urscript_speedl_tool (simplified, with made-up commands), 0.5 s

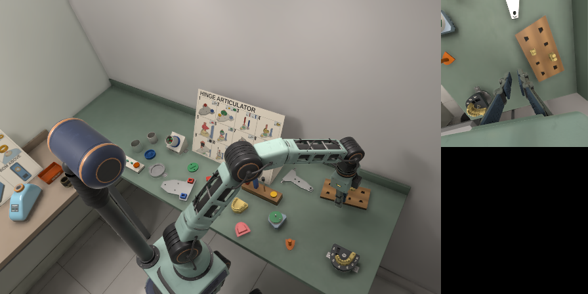R 256 1090 655, -1 100 -1, 65 1 76, 18. Base. Camera 1191, -13 73 67, 98 18 0

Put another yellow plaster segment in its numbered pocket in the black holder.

speedl(in_tool([0.072, 0.118, 0.054, 0.00, 0.01, -0.48]), a=5)
rq_move(222)
set_base([0.000, 0.000, 0.000])
